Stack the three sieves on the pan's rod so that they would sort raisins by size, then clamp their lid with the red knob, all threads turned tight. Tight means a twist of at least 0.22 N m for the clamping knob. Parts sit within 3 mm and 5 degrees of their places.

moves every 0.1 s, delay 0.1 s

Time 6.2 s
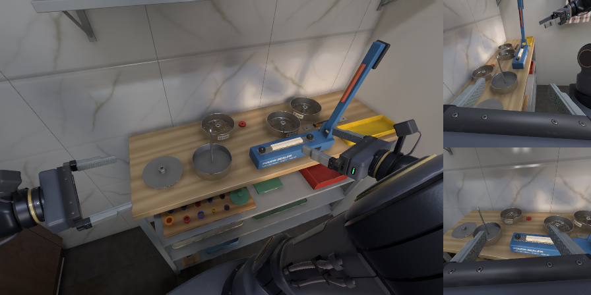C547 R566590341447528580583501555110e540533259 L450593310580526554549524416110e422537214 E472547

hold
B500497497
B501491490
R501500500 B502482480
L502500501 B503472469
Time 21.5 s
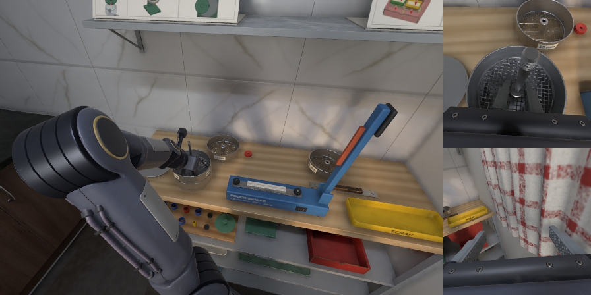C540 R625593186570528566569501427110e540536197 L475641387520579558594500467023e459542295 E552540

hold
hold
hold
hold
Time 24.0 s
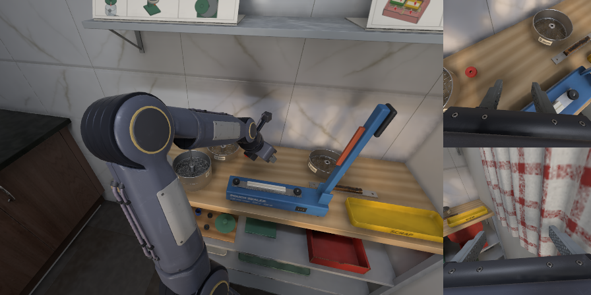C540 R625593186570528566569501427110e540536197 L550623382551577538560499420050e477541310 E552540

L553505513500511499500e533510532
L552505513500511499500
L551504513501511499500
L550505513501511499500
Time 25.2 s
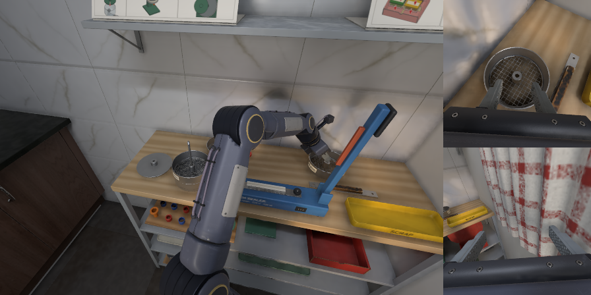C540 R625593186570528566569501427110e540536197 L606637397564575517526500404050e514564340 E552540

hold
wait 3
L498498500
hold
hold
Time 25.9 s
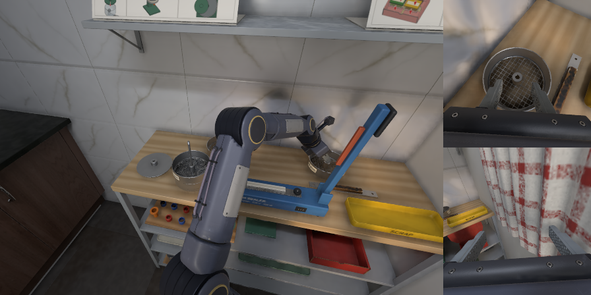C540 R625593186570528566569501427110e540536197 L606637397564575518527500404050e513564340 E552540

hold
L505508500
L512517502
L517524503
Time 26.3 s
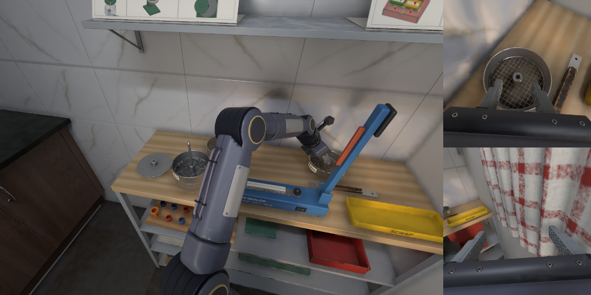C540 R625593186570528566569501427110e540536197 L608640398564575518527500404050e516567341 E552540

L518525503
L514521502
L510514502500500500460
L505507501500500500460
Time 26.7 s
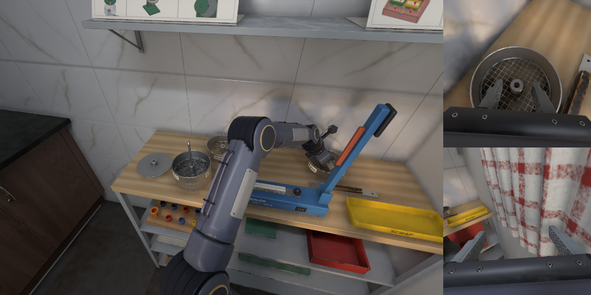C540 R625593186570528566569501427110e540536197 L615649399564575518527500404050e522574344 E552540

L502503500500500500460
L500500500500500499460
L500499500500500499470
hold
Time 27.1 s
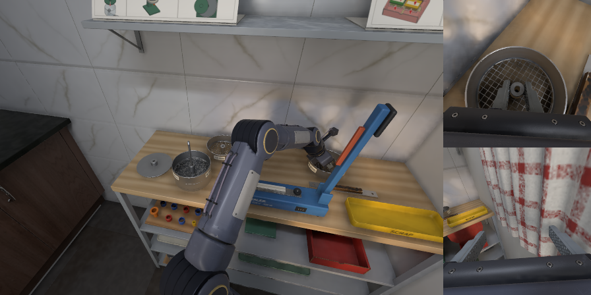C540 R625593186570528566569501427110e540536197 L616651400564575517527500404023e523575344 E552540

hold
hold
hold
L499487499
L499473499500499500500e495489495
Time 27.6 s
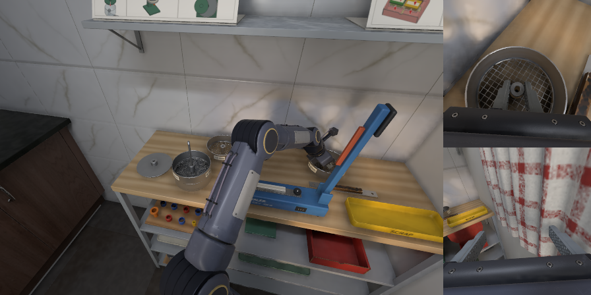C540 R625593186570528566569501427110e540536197 L616650399564575517527500404023e523574344 E552540

L496458499500496500500e494480488
L490450499500493500500
L477452498500492500500
L464460497500491500500
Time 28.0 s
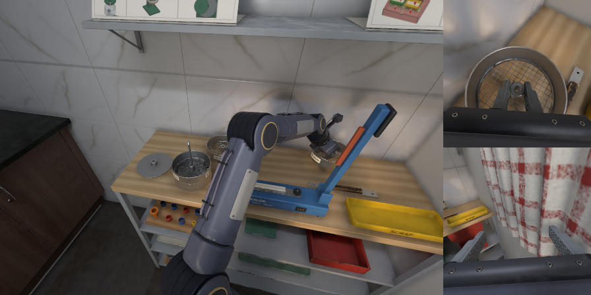C540 R625593186570528566569501427110e540536197 L611631399562575523535500406023e518563337 E552540

L454472496500491500500
L447479495500492500500
L444483495500492500500
L444484494500492500500
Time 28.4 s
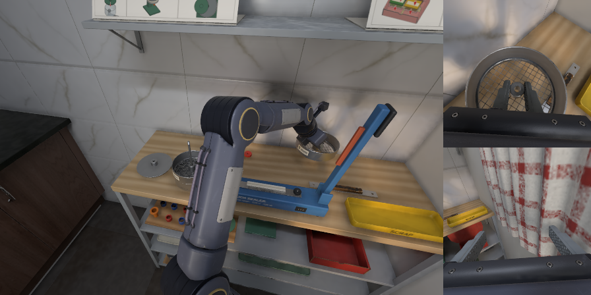C540 R625593186570528566569501427110e540536197 L590621397559575531546500411023e503550328 E552540

L444484494500492500500
L444485495500492501500
L444484495500492501500
L444484494500492500500
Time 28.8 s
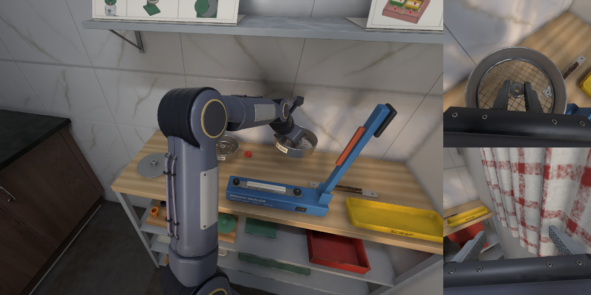C540 R625593186570528566569501427110e540536197 L567615395555575538557500418023e488543317 E552540

L443484494500492500500
L445485495500493501500
L444484495500493501500
L445484495500492500500
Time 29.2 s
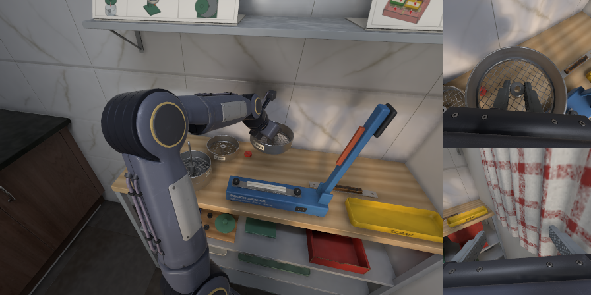C540 R625593186570528566569501427110e540536197 L543608393550575544566500424023e473540305 E552540

L445484494500492500500
L445484495500492500500
L445486495500492501500
L444487495500492501500
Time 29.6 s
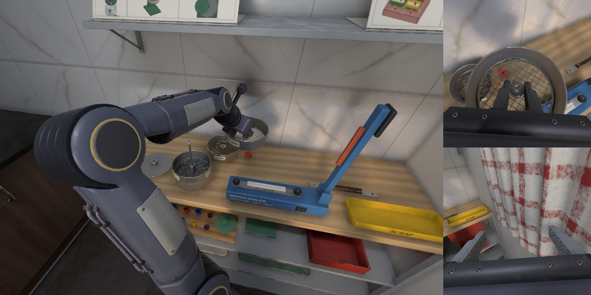C540 R625593186570528566569501427110e540536197 L520602391545575549574500433023e463540292 E552540

L444489494500492500500
L445491494500492500500
L444494494500492500500
L445496495500493500500
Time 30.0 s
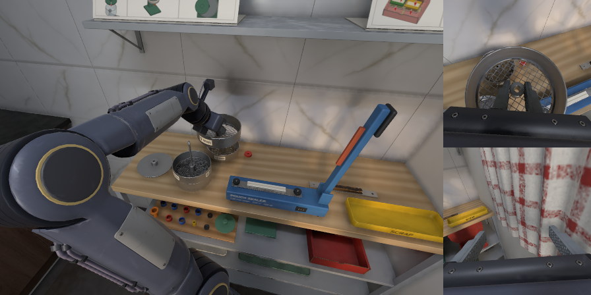C540 R625593186570528566569501427110e540536197 L496599388539574554582500442023e456542281 E552540

L450501495500493500500
L458505496500494501500
L469509497499495501500
L476509498500496500500
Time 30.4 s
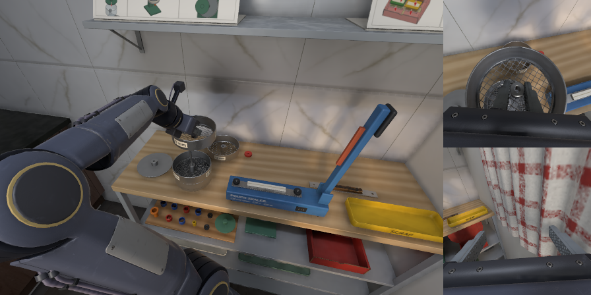C540 R625593186570528566569501427110e540536197 L478601386534575557586500450023e455543276 E552540

L487506498500498500500
hold
L500499500
hold
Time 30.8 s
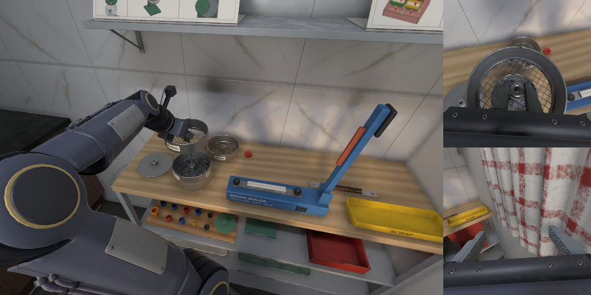C540 R625593186570528566569501427110e540536197 L474602386533575558587500451023e454543275 E552540

hold
hold
L501499500
hold
L501500500
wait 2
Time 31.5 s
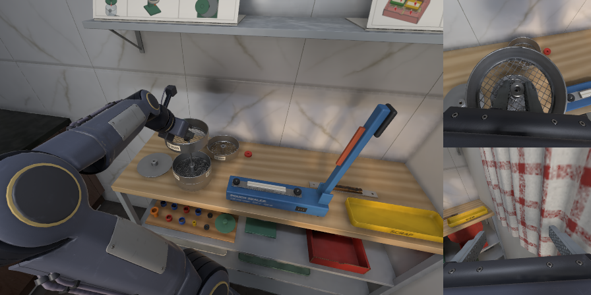C540 R625593186570528566569501427110e540536197 L475602386533575558587500451023e454543275 E552540

hold
L502502501
L503505503
L503507502
L501507500
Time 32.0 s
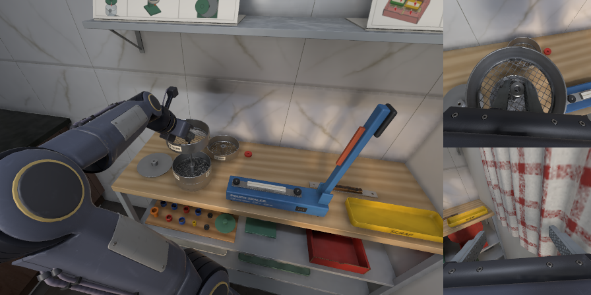C540 R625593186570528566569501427110e540536197 L475604387533575558587500451023e455543277 E552540

L500508499
L500512500
L500523500
L500533499
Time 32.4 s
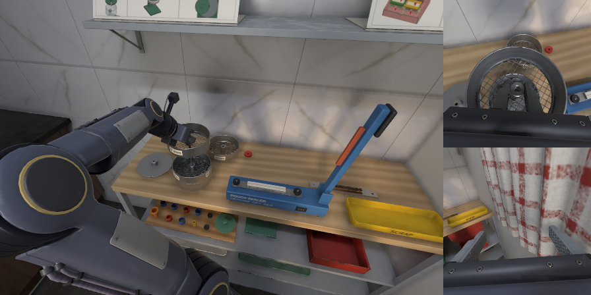C540 R625593186570528566569501427110e540536197 L475611387533575558587500451023e455543279 E552540

L500540499
L500541499
L500533499
L500525499
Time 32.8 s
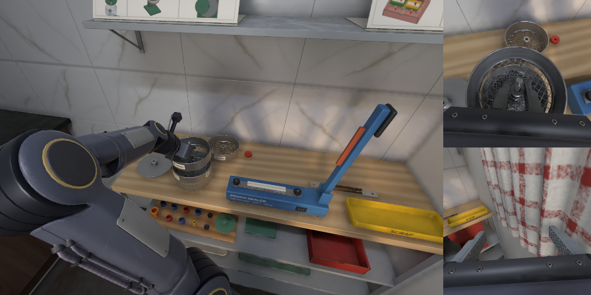C540 R625593186570528566569501427110e540536197 L476626387533575558587500451023e454543284 E552540

L500516499
L500511499500500500527
L500505499
hold
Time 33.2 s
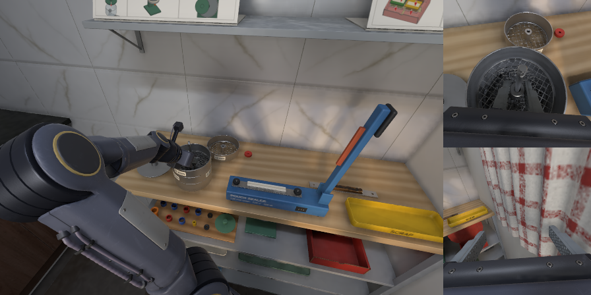C540 R625593186570528566569501427110e540536197 L476633387533575558587500451023e452544289 E552540

hold
hold
hold
hold
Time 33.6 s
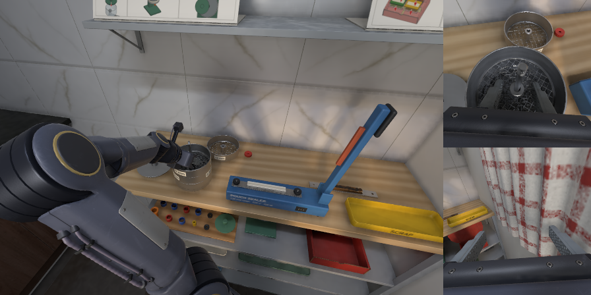C540 R625593186570528566569501427110e540536197 L476633387533575558587500451050e452544289 E552540

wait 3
L496491494
L492482486
L488471479e498501461
L489462477e500502457
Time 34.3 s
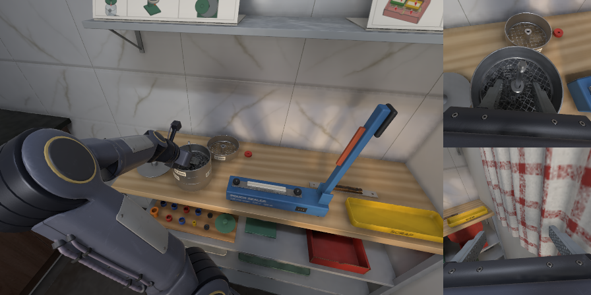C540 R625593186570528566569501427110e540536197 L473628383533575558587500451050e452544279 E552540

L496456489498500501500e508498472
L505453503496501502500e513494493
L516457518495502503500e516492514
L522463528495502503500e517491528
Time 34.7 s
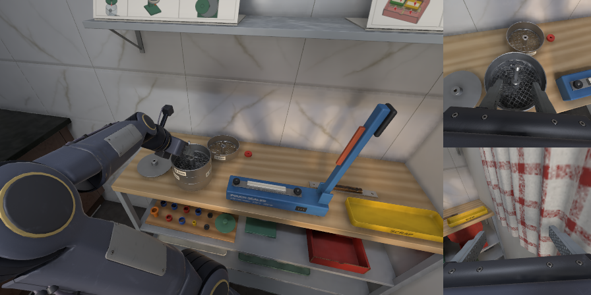C540 R625593186570528566569501427110e540536198 L473609380531577555587500450050e457542274 E552540

L527474535494502503500e519492540
L529487538494502503500
L530503539495502503500
L529517538495502504500
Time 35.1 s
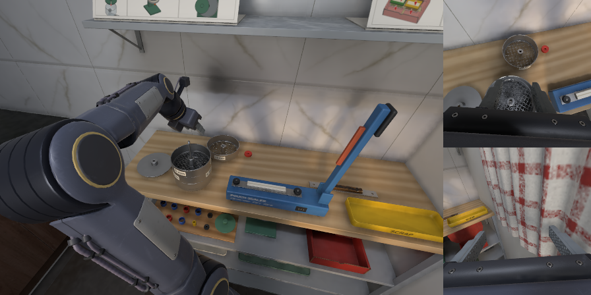C540 R625593186570528566569501427110e540536197 L484600395529583547585500448050e466539293 E552540

L523531531495502504500
L518541523495502503500
L514547519496501503500
L512548516496501503500
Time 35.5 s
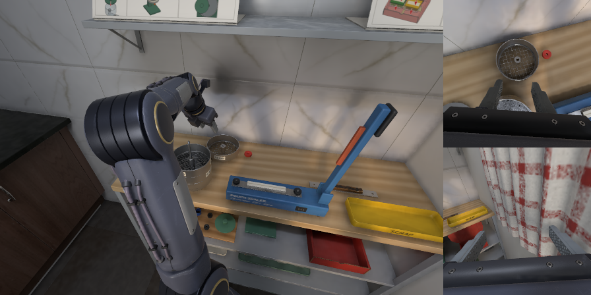C540 R625593186570528566569501427110e540536197 L493615407526588539584500445050e477542311 E552540

L511546516497501502500
L512542517498501501500
L511533515
L508522511
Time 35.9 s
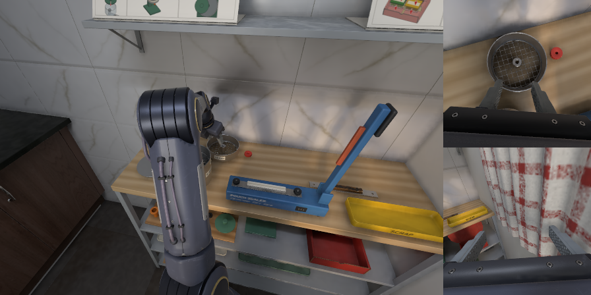C540 R625593186570528566569501427110e540536197 L498634415524591534583499444050e484548325 E552540

L503510505
hold
L500499499
hold
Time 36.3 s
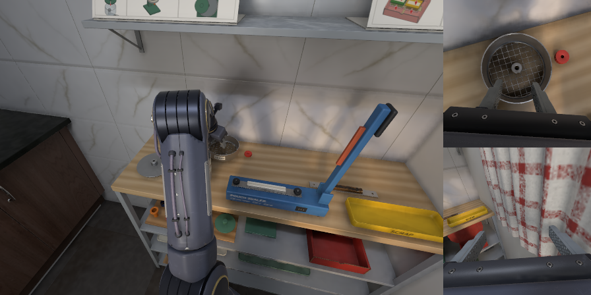C540 R625593186570528566569501427110e540536197 L500638417524591535583499444050e485549327 E552540

L500499499
hold
hold
L499499498
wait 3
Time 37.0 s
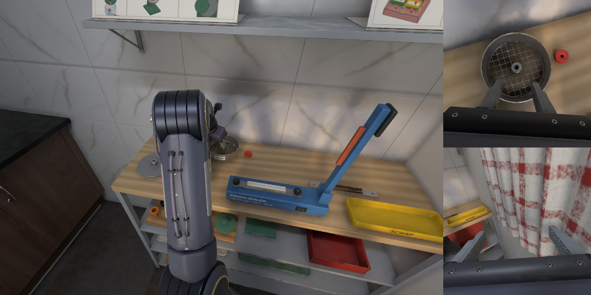C540 R625593186570528566569501427110e540536197 L500638417524591535583500444050e485549327 E552540

L503507505
L507516511
L510524516
L511525517
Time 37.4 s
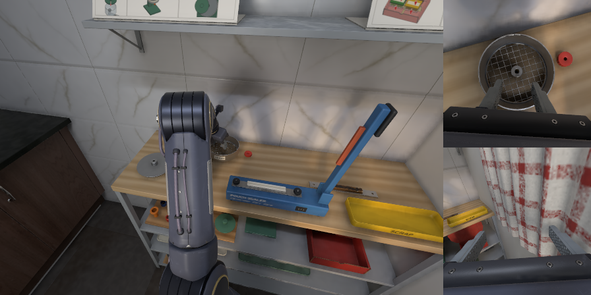C540 R625593186570528566569501427110e540536197 L502644421524591535583499444050e488553332 E552540

L509521514
L507514510501500500460
L504507505501500500460
L502503502500500500460
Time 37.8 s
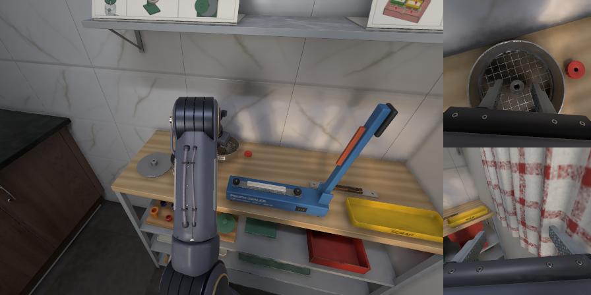C540 R625593186570528566569501427110e540536197 L505651426524591535583500444042e491558338 E552540

L500500500500500500460
L500499499500500500473
hold
hold
hold
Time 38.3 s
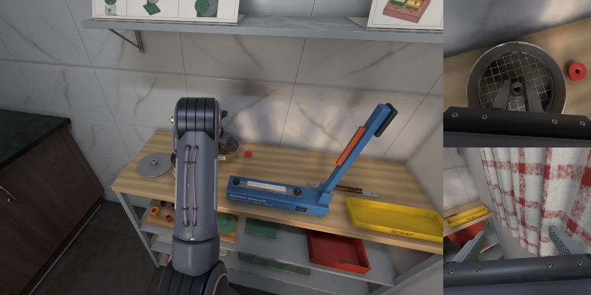C540 R625593186570528566569501427110e540536197 L505651426524591535583500444023e491558338 E552540

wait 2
L499487499
L499474499
L499459498501498500500
L497451496500497500500
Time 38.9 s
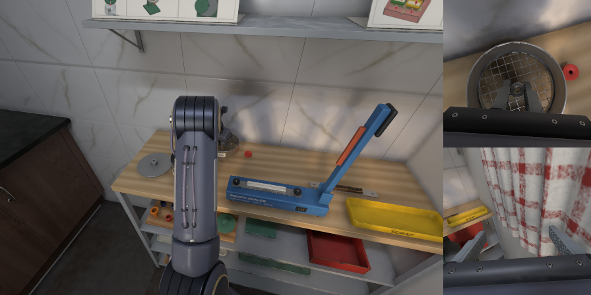C540 R625593186570528566569501427110e540536197 L505642426523591535584500445023e491554334 E552540

L495447492500496500500
L491447487500496500500
L487450481500497500500
L483452476500497500500
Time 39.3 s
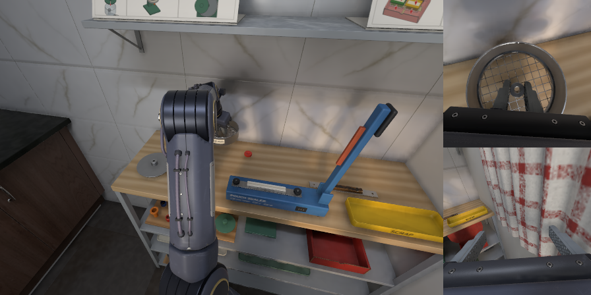C540 R625593186570528566569501427110e540536197 L501620421521591537586500450023e487547324 E552540

L482455474500497500500
L481456473500497500500
L480457471500497500500
L479461468500496500500
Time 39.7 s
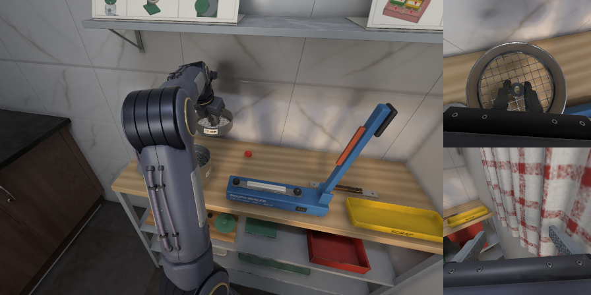C540 R625593186570528566569501427110e540536197 L494602410520590538589500454023e478541310 E552540

L477477466499494500500
L475493463499493500500
L473502460500494500500
L472504458500495500500
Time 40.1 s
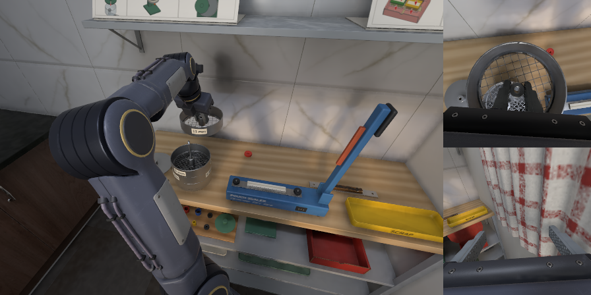C540 R625593186570528566569501427110e540536197 L483597394516590539593500462023e464540294 E552540

L474506461
L479507468499498500500
L483509475499498500500e494501475
L488509481500498500500e502499481
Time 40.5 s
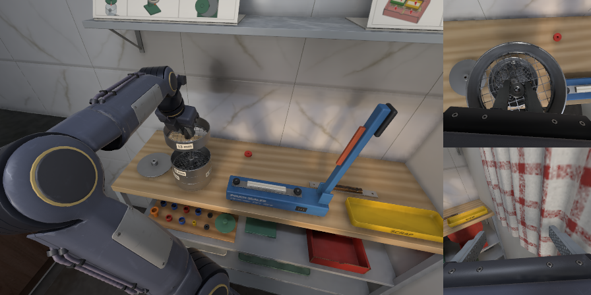C540 R625593186570528566569501427110e540536197 L474600381515591540594500466023e456542280 E552540

L494505489
hold
L500500500
hold
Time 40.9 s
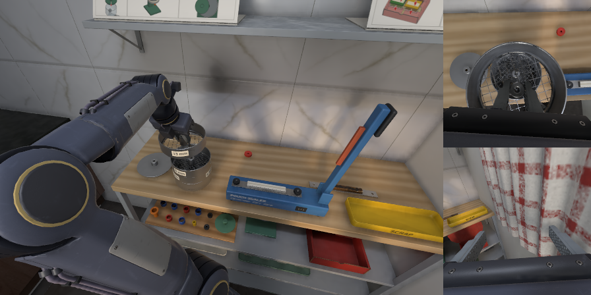C540 R625593186570528566569501427110e540536197 L472601378514591540594500467023e456542277 E552540

L501499502
L503499510
L506500517
L506501519
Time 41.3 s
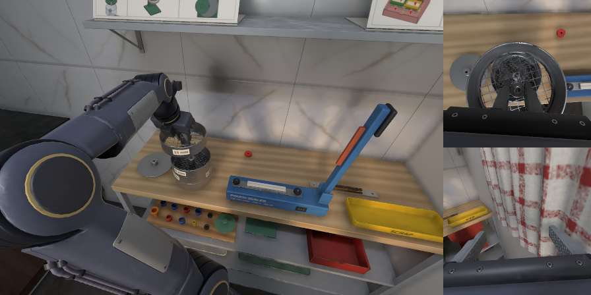C540 R625593186570528566569501427110e540536197 L473602382514591540594500467023e458541281 E552540

L505501516
L503502509
L502504504
L501506501
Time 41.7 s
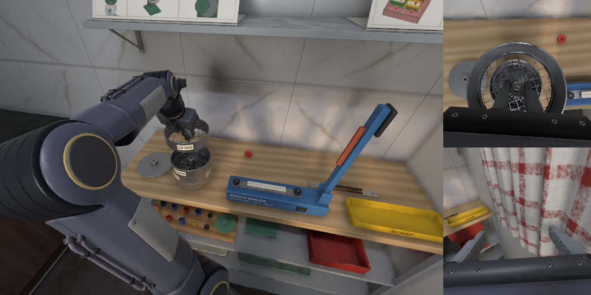C540 R625593186570528566569501427110e540536197 L475603386514591540594500467023e460540286 E552540

L500507500
L500506499
L500507499
L500511499
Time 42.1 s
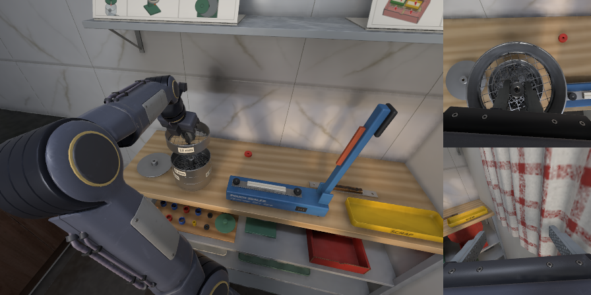C540 R625593186570528566569501427110e540536197 L475607386514591540594500467023e461540286 E552540

L500516500
L500525500
L500531500
L500528500
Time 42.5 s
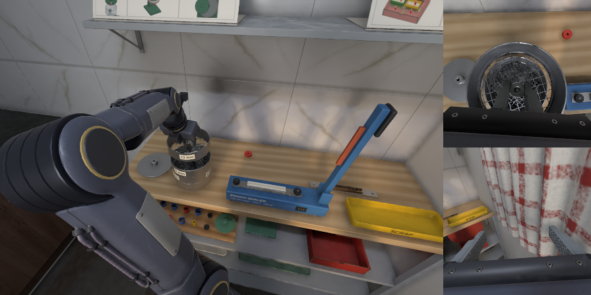C540 R625593186570528566569501427110e540536197 L475615387514591540594500467023e462540288 E552540

L500521499
L500514499
L500510500500500500527
L500505500
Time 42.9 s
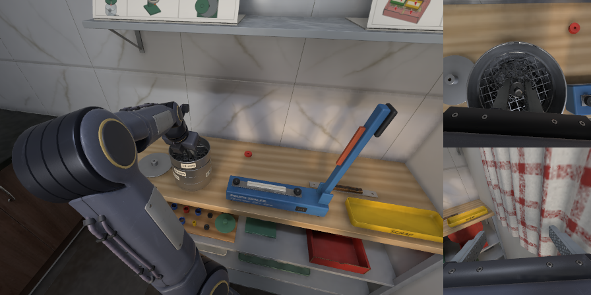C540 R625593186570528566569501427110e540536197 L475624387514590540594500467023e464540291 E552540

hold
hold
hold
hold
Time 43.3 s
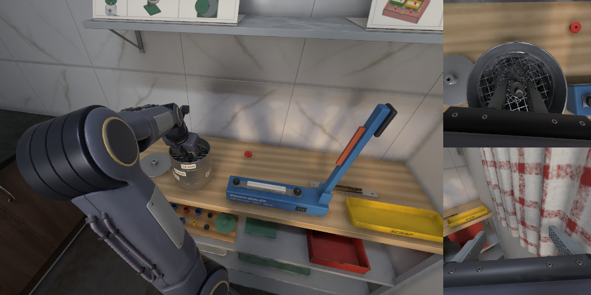C540 R625593186570528566569501427110e540536197 L475625387514591540594500467047e464540292 E552540

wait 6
L501500500
hold
hold
L500500500
hold
L499498499500500500503
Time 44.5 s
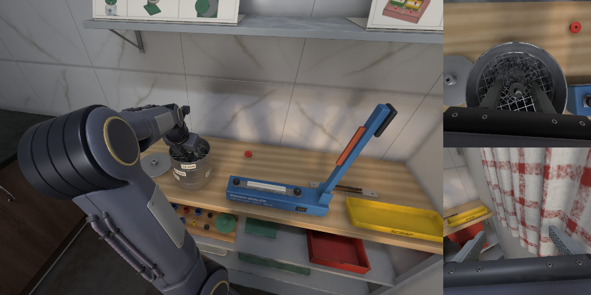C540 R625593186570528566569501427110e540536197 L475625387514591540594500467050e465540292 E552540

L497490492
L494481484
L490471476
L484465473500499500500
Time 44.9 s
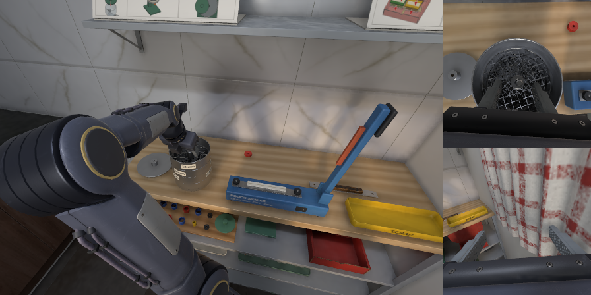C540 R625593186570528566569501427110e540536197 L472618381514590540594500467053e460540283 E552540

L470468484502497500500e485506470
L458477499504494499500e490505485
L449488510505492499500e495502498
L447498514506491499500e498501505
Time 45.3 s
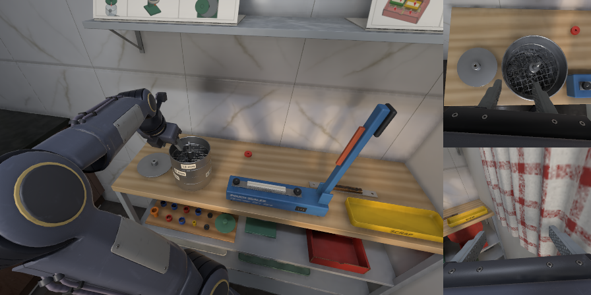C540 R625593186570528566569501427110e540536197 L456607379512588546597500474053e456542275 E552540

L450511515507490499500e498501510
L454522514508489499500e496501513
L462534512508489499500e494502515
L471543511508490499500e491504517
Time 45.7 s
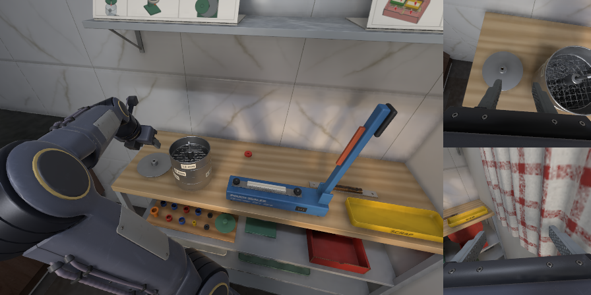C540 R625593186570528566569501427110e540536197 L437616384506582556599500489053e454543280 E552540

L482547513506493500500e487508523
L489545515504495500500e484511526
L495536516e485511525
L499525513e489509520
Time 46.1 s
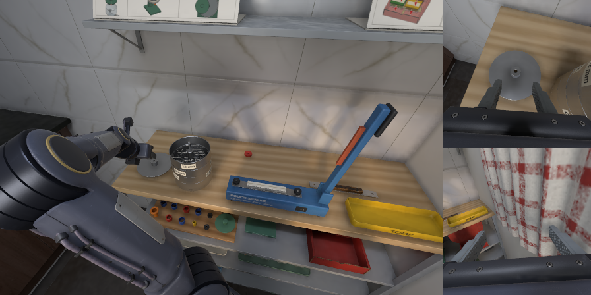C540 R625593186570528566569501427110e540536197 L431634390503579561600499496053e447547290 E552540

L501512507e495504511
Le499501504
hold
L501499500
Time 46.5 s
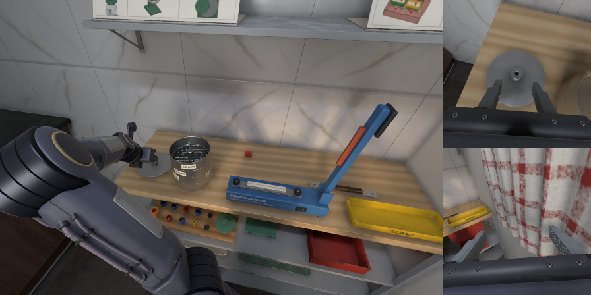C540 R625593186570528566569501427110e540536197 L431638392502579562600500497053e446548293 E552540

hold
L501501501
L501507507
L500515514
